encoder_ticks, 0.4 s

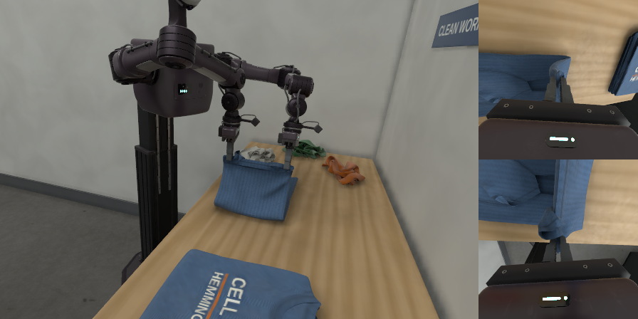R joints 105 7 -107 114 -71 8 164, 332 25 989, 0 -1 -100, 54 -84 1, 8. L joints 83 40 -85 94 -75 -3 166, 530 115 990, 12 -24 -96, 37 -89 26, 7. Torso joints 790. Base. Camera 1016 -746 1372, -60 72 -36, 75 65 7
3245,2131,836,3350,1239,2138,3912,8,2994,2503,1078,3122,1189,2019,3934,7,790,0,0,2048

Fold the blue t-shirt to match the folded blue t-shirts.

3245,2137,835,3353,1240,2137,3908,5,2995,2499,1077,3119,1189,2018,3935,5,790,-41,92,2047
